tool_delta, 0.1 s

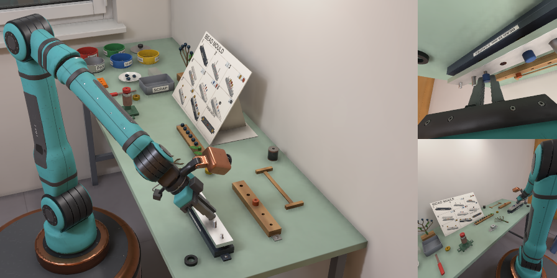R 18 979 1209, 69 73 -3, 5 0 100, 14. Camera 1050, 1 52 85, 100 -1 0

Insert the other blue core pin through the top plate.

R505500506500500500486
